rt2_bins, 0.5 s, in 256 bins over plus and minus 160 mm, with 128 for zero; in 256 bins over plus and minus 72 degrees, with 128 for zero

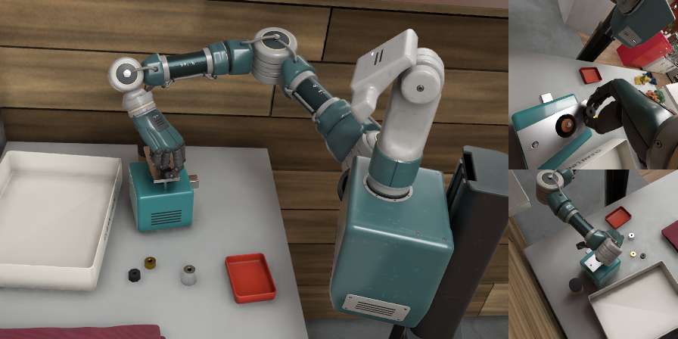R 490 -213 171, 0 2 -100, -91 41 1, 18, tips 16 27 125, 23 60 125, 6 60 125, -10 40 59, -21 40 54. Base. Camera 183 781 953, 9 -80 -59, -98 -19 11

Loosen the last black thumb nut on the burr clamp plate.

0 128 125 127 128 127 227 246 128 128 128 128 128 128 128 128 128 128 129 127 128 129 126 128 128 128
